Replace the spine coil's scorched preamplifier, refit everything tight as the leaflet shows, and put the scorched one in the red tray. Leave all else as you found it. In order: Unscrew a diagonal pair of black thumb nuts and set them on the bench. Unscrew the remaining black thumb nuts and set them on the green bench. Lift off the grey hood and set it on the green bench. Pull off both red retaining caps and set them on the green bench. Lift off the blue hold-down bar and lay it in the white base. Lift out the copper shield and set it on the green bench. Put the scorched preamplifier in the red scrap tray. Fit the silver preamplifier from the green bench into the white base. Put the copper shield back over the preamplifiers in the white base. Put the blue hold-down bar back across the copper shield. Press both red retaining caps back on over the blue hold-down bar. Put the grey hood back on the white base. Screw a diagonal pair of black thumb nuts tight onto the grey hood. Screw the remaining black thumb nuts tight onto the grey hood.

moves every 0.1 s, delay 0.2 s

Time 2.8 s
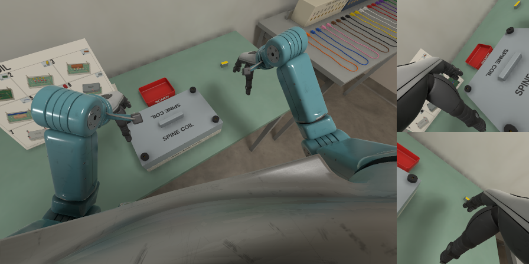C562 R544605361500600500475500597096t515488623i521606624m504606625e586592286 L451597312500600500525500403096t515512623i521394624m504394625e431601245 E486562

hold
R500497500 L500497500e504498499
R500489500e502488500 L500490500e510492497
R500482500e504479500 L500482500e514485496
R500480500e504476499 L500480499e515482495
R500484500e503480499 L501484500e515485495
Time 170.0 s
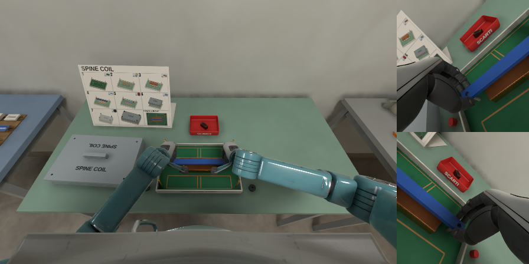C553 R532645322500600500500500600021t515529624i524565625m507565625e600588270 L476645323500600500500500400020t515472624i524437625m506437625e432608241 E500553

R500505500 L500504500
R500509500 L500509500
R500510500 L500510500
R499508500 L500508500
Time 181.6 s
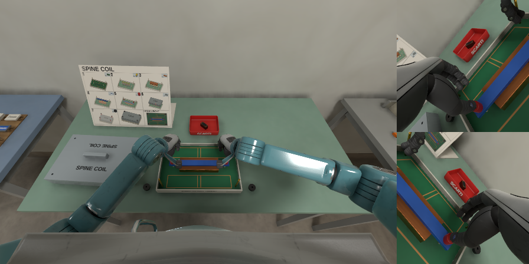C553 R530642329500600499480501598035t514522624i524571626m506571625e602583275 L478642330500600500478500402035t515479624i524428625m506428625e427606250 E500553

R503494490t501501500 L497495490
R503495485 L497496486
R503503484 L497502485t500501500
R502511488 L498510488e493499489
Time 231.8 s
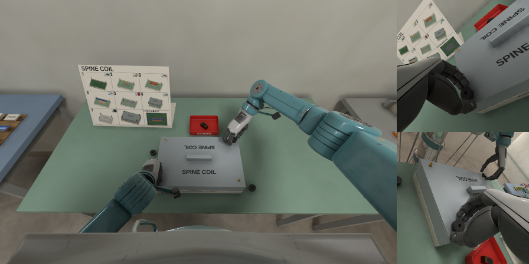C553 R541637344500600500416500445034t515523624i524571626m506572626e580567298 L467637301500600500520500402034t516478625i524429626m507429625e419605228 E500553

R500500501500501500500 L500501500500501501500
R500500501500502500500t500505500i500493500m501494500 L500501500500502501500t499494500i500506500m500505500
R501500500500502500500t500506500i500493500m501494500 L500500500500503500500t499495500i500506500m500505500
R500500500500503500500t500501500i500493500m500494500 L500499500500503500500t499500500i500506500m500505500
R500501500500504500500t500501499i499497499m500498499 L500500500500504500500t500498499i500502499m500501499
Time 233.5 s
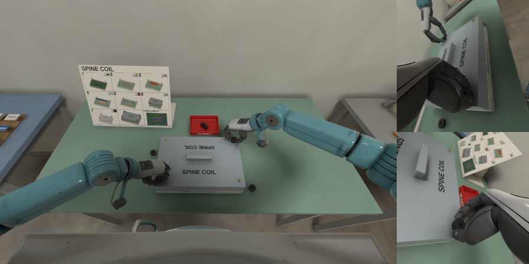C553 R541638344501600500423501564019t513529624i525563626m506563625e608573279 L467638300499600500412499453019t516471624i524438625m506436625e387581250 E500553

R500500500501552500500 L500500501500552500500
R499500500501557500500 L501500501499556500500
R499500500501558499500 L501500501499558500500
R499500500500558499500e447521508 L501500501499559499500t499484495
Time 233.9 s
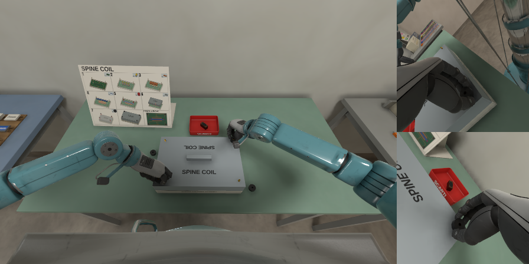C553 R541638344500600499480501598019t514529624i525563626m506563625e603583274 L467638301499600500402499519019t516471624i524438625m506436625e390578264 E500553

R499500500500558499500 L502500500499559500500
R499500500500552499500 L502500500500552500500
R499500499500531499500 L502499500500531500500
hold
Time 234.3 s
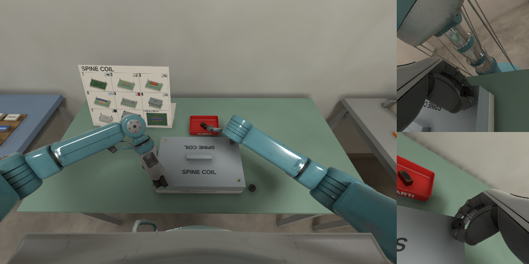C553 R542638344500600500559501581019t514528624i525562625m506562625e582592276 L467638301500600500448500585019t516471624i524438625m506436625e405578279 E500553

Rt505516495i497490497m500494497 L502500500
hold
Rt505515496i498491497m500494498 Lt499486496m500505498
R499500500500499500500t502507499i500496499m500497499 L502500500500499500500t499494498i499503499m500502499
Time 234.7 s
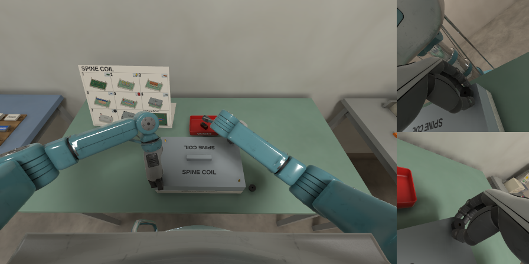C553 R541638344500600500579500562019t514529624i525563626m506562625e574593277 L467638301500600500472500596019t516471624i524438625m506436625e410578283 E500553

R499500500500497500500t499500500i501500500m499500500 L502500500500497500500t500501500i500499500m500499500
R499500500500493500500t499499500i500501500m500501500 L502500500500493500500t500501500i500499500
R499500500500488500500t499498500i500501500m500502500 L501500500500488500500t500501500i500498500m500498500
R500500501500474500500t500498500i500501500m500502500e529496496 L501500499500474500500t500502500i500498500m500498500
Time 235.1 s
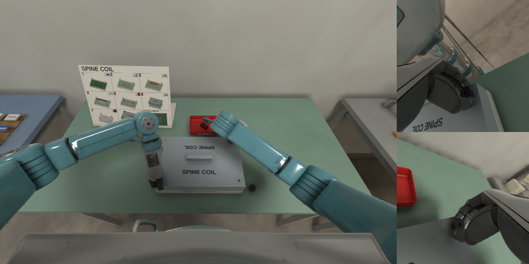C553 R541638344500600500578500563021t515528624i525564626m506563625e574593277 L467638301500600500470500596021t516472624i524437626m506435625e409578283 E500553

R500500501499456500500t500496500i500503500m500503500 L501500499500457500500t500504500i500496500m500496500
R501500500499446500500t500495500i500506500m500507500 L500500499500446500500t500505500i500493500m500496500
R501500499500443501500i499505500e552479492 L499500500500443500500t500503500i500495500m500496500
R500500499500442501500t501498500i499503499m500503500 L499500500500442500500
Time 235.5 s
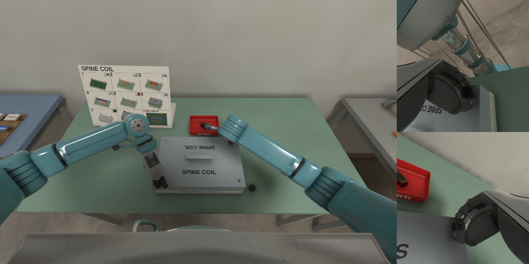C553 R541638344501600500549500587026t514526624i525566626m506566625e585591275 L467638301500600500438500578026t516475624i524434626m506433625e403579277 E500553

R501500500499442501500t501500500 L500500500501442500500
R501500500499447501500e528466511 L500500500501447500500
R501499501500454501500 L501500500501454499500e491509465
R502499501500458501500 L501500500501458499500
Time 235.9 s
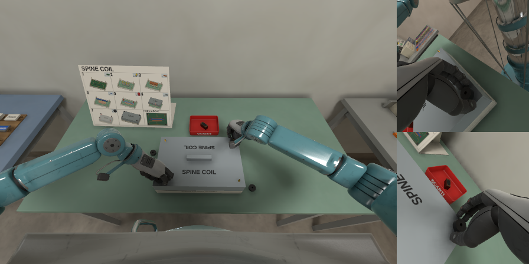C553 R541638344501600499468501595034t515522624i524571625m506571625e604582274 L467638301499600500400499506034t516478624i524429626m506429625e389578261 E500553

R502499502499460501500 L501500500501459500500e506520467
R501499502499461501500 L501500500501460500500
R500499502500460500500 L500500500500459500500
R500500501500455500500 L500500500500455501500
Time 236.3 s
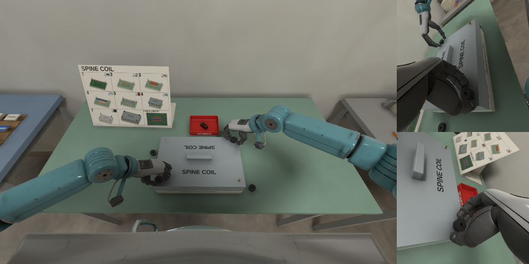C553 R541638344501600500418501557034t515522624i524571625m506571625e608571281 L467638301500600499416499446034t516478624i524429626m506429625e388583248 E500553

R500499501499450501500 L500500501501451501500
R499499500499447501500 L500500501501448501500
R499499500500447500500 L499500500501447501500
R499499500500461499500 L499500499500460501500
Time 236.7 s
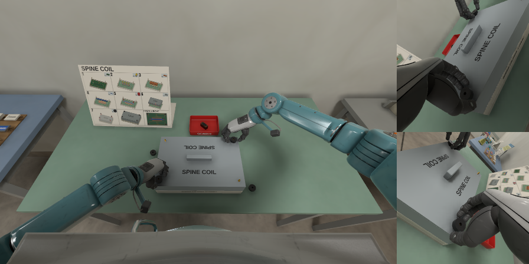C553 R541638344501600500400501506034t515522624i524571625m506571625e597570289 L468638301500600499457499410034t516478624i524429626m506429625e400596235 E500553

R500499500500481499500 L500500499500481501500
L501500499500495502500
L501500499
hold
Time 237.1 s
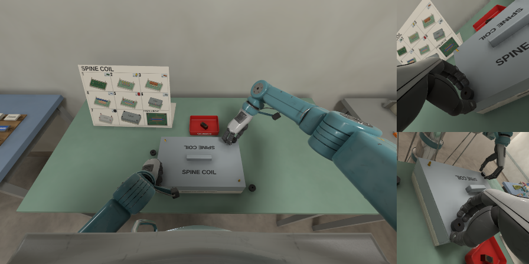C553 R541638344500600500416500445034t515522624i524571625m506571625e580567298 L467638301501600500519500402034t516478624i524429626m506429625e419605227 E500553

Rt500503500i500498500m500496500 Lt499497500i499505499m500502500
R500500499t500505500i500496500m500495500 Lt499495500i500506499m500504500
R500500499500501500500m500495500 L500500501500501500500i500505500
R500501499500502500500t500504500i500496500m500495500 L500500501500502500500t500496500i500504500m500504500
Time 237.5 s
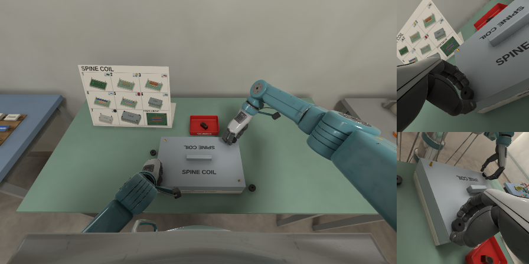C553 R541638344500600500417500445033t515523624i524571625m506570625e579567298 L467638301499600500519500402033t515478624i524430625m506429625e420606227 E500553

R500501500500503500500t500499500i500496500m500495500 L500500500500502500500t500496500i500504500m500504500
R500500500500503500500i500496500m501495500 L500500500500503500500t500501500i500505500m500504500
R500500500500504500500i500496501m501500500 L500500500500504500500i500499500m500504500
R500500500500507500500i500496500 L500500500500507500500t500496499i499501499m501500500
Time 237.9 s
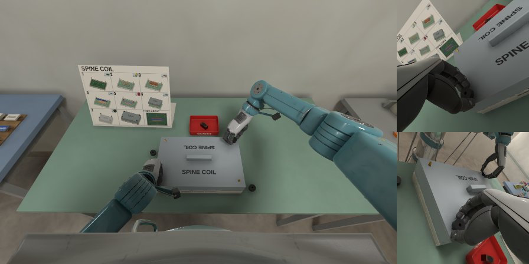C553 R541638344500600500415500447024t515526624i524566625m506564626e581568297 L467638301499600500517500402023t515473624i524436625m506434625e419605227 E500553

R501500500500515500500i500495500 L500500499500515500500t501489498i499504499m500502499
R501501500500532500500t501505499i499498499m499496499e538505483 L501501500500532500500t501485496i499507498m500504497
R501501500500547500500t501510498i499496499m499493498 L501501500499547499500t501489497i499506498m500504498
R501501501500551500500t501515496i498494497m499490496 L500500500499551499500t501489497i499506498m500504498
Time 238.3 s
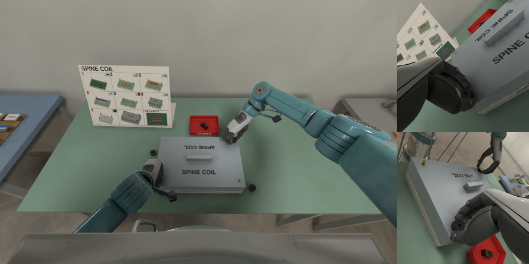C553 R541638344501600500409501458024t515525624i524562626m507564626e585569295 L467638301499600500505500400021t515472624i524436625m506436625e415604228 E500553

R502501501501549500500t501515496i499493497 L500500500499549499500t501488497i499507498m500505499
R502500500501546501500 L501500500499546499500t501486496i499508498m500506498
R501500500501543501500t501513497i499493498e518507480 L500500500499543499500t501485496
R501500500500542501500m500490496 L500500500500541499500
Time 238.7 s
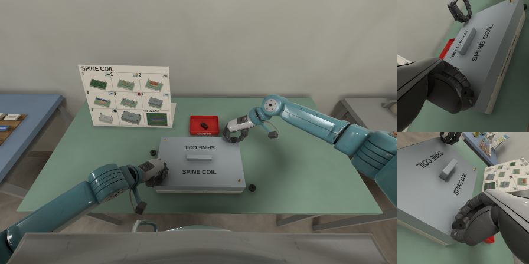C553 R541638344502600499403502524019t515528624i524561625m506563625e603570285 L467638301499600500441499420020t515472624i524437625m506436624e394591239 E500553

R501500500501543500500e502520482 L500500500500542499500
R501500500501545500500 L500500500499544500500
R501500500501548500500 L500501500499547500500
R501500500501553500500 L500501500499552500500
